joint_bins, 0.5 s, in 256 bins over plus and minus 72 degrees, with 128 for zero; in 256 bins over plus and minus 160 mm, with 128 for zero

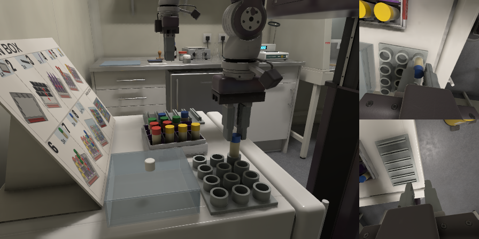R joints 3 36 31 90 0 22 -3, 450 -210 202, 0 0 -100, 1 -100 0, 22. L joints -3 47 47 85 0 1 -87, 371 170 75, -1 0 -100, -100 0 1, 21. Torso joints 875. Base. Camera 577 602 276, -18 -92 -34, -98 20 0

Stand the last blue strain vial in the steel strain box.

128 128 128 128 128 128 128 61 128 118 128 136 128 130 128 45 128 128 128 128
